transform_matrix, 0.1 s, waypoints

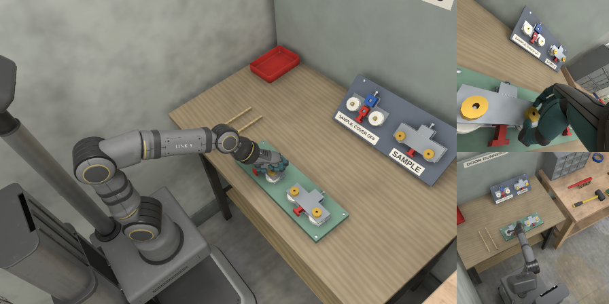R 435 -111 40, 1 0 -100, 81 -58 1, 16, tips 14 19 91, 14 59 92, 6 37 62. Base. Camera 102 -608 891, 25 59 -77, 80 -57 -17
matrix: 0.580 0.815 0.015 0.435 0.815 -0.580 -0.003 -0.111 0.006 0.014 -1.000 0.040; gripper: 0.016; thumb: 0.014 0.019 0.091; index: 0.014 0.059 0.092; middle: 0.006 0.037 0.062
base: 0.000 0.000 0.000

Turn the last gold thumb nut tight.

gripper: 0.017; index: 0.014 0.060 0.091
